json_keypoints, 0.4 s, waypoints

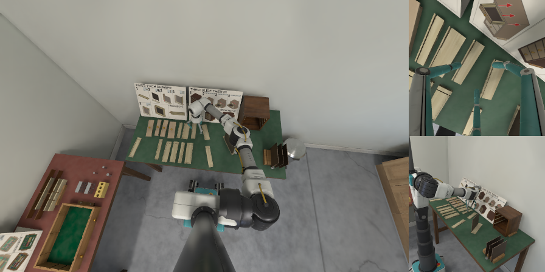R 589 120 55, 0 0 -100, 8 -100 0, 87, tips 0 -50 199, 43 25 199, -43 25 199. Base. Camera 38 -16 1181, 39 6 -92, 12 -99 -1
{"arm": {"points": [589.0, 119.4, 175.5, 584.7, 173.5, 55.7, 593.4, 66.4, 55.3], "thumb": [0.0, -50.4, 199.3], "index": [43.2, 25.1, 199.4], "middle": [-43.4, 24.9, 199.4]}, "base": [0.0, 0.0, 0.000]}

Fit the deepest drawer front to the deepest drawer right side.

{"arm": {"points": [589.3, 123.5, 174.8, 585.0, 177.0, 54.7, 593.8, 69.5, 54.9], "thumb": [0.0, -50.7, 199.3], "index": [43.1, 24.9, 199.4], "middle": [-43.6, 24.7, 199.5]}, "base": [-1.1, 110.6, 0.001]}
